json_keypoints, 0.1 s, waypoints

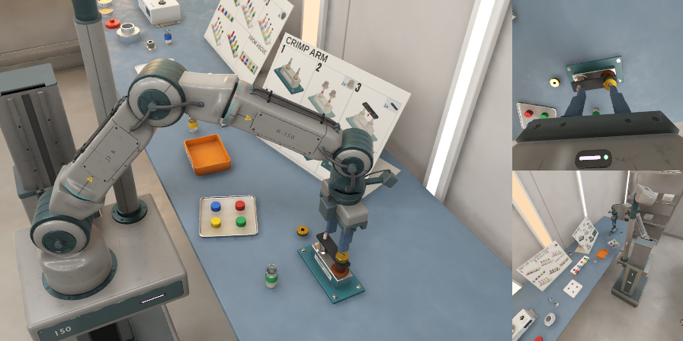R 325 503 120, -1 -1 -100, 100 -8 -1, 44. Base. Camera 915 41 929, -69 32 -65, 42 91 0
{"arm": {"points": [325.9, 504.3, 239.9, 292.7, 505.3, 120.3, 356.4, 500.0, 119.6]}, "base": [0.0, 0.0, 0.000]}

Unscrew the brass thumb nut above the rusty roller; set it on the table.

{"arm": {"points": [351.0, 503.1, 239.1, 320.3, 514.2, 119.3, 379.5, 490.0, 118.9]}}
